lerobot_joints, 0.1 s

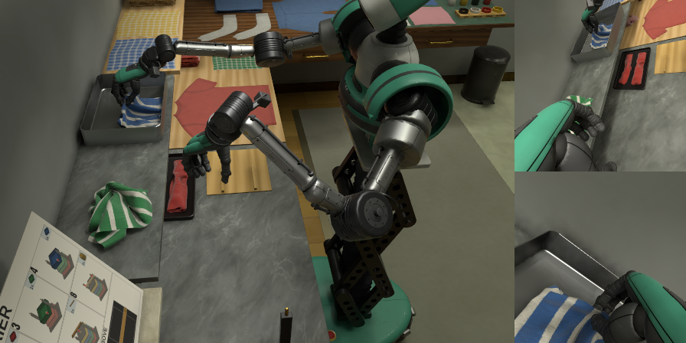R joints 68 16 -41 51 28 -59 22, 754 -186 401, 20 0 -98, 98 -1 20, 0, tips 16 43 122, 21 58 125, 4 56 125, -13 52 122, -27 54 109. L joints 55 55 -21 100 82 -100 -15, 476 295 514, -8 9 -99, -69 71 12, 45, tips 15 -17 124, 21 -77 125, 4 -77 125, -13 -77 122, -28 -79 110. Torso joints 453. Base. Camera 440 1083 1210, -6 -75 -66, -100 8 0
{"right_j1.pos": 67.6, "right_j2.pos": 16.3, "right_j3.pos": -40.8, "right_j4.pos": 51.2, "right_j5.pos": 27.8, "right_j6.pos": -58.6, "right_j7.pos": 22.5, "right_grip.pos": 0, "right_thumb_x.pos": 15.8, "right_thumb_y.pos": 43.0, "right_thumb_z.pos": 121.9, "right_index_x.pos": 20.6, "right_index_y.pos": 57.6, "right_index_z.pos": 125.3, "right_middle_x.pos": 4.3, "right_middle_y.pos": 55.9, "right_middle_z.pos": 124.5, "right_ring_x.pos": -12.5, "right_ring_y.pos": 51.9, "right_ring_z.pos": 122.0, "right_little_x.pos": -27.4, "right_little_y.pos": 54.1, "right_little_z.pos": 109.4, "left_j1.pos": 54.7, "left_j2.pos": 55.1, "left_j3.pos": -20.8, "left_j4.pos": 100.4, "left_j5.pos": 82.4, "left_j6.pos": -100.4, "left_j7.pos": -15.1, "left_grip.pos": 47, "left_thumb_x.pos": 15.0, "left_thumb_y.pos": -16.8, "left_thumb_z.pos": 124.4, "left_index_x.pos": 21.0, "left_index_y.pos": -76.6, "left_index_z.pos": 125.3, "left_middle_x.pos": 3.6, "left_middle_y.pos": -76.6, "left_middle_z.pos": 125.3, "left_ring_x.pos": -12.6, "left_ring_y.pos": -76.9, "left_ring_z.pos": 121.5, "left_little_x.pos": -27.6, "left_little_y.pos": -79.4, "left_little_z.pos": 109.7, "t1.pos": 453.5, "forward.pos": 0.0, "left.pos": 0.0, "turn_left.pos": 0.0}

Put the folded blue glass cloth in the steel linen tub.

{"right_j1.pos": 67.9, "right_j2.pos": 15.1, "right_j3.pos": -40.8, "right_j4.pos": 47.9, "right_j5.pos": 27.3, "right_j6.pos": -54.3, "right_j7.pos": 21.5, "right_grip.pos": 0, "right_thumb_x.pos": 16.6, "right_thumb_y.pos": 51.8, "right_thumb_z.pos": 118.6, "right_index_x.pos": 20.2, "right_index_y.pos": 48.7, "right_index_z.pos": 122.1, "right_middle_x.pos": 4.6, "right_middle_y.pos": 53.0, "right_middle_z.pos": 123.5, "right_ring_x.pos": -12.5, "right_ring_y.pos": 52.7, "right_ring_z.pos": 122.0, "right_little_x.pos": -27.4, "right_little_y.pos": 54.5, "right_little_z.pos": 109.4, "left_j1.pos": 54.8, "left_j2.pos": 55.1, "left_j3.pos": -20.9, "left_j4.pos": 100.4, "left_j5.pos": 82.4, "left_j6.pos": -100.4, "left_j7.pos": -15.1, "left_grip.pos": 47, "left_thumb_x.pos": 15.1, "left_thumb_y.pos": -16.4, "left_thumb_z.pos": 124.4, "left_index_x.pos": 20.9, "left_index_y.pos": -76.7, "left_index_z.pos": 125.3, "left_middle_x.pos": 3.6, "left_middle_y.pos": -75.8, "left_middle_z.pos": 125.2, "left_ring_x.pos": -12.6, "left_ring_y.pos": -77.1, "left_ring_z.pos": 121.6, "left_little_x.pos": -27.5, "left_little_y.pos": -79.6, "left_little_z.pos": 109.7, "t1.pos": 453.5, "forward.pos": -0.1, "left.pos": 0.0, "turn_left.pos": 0.0}
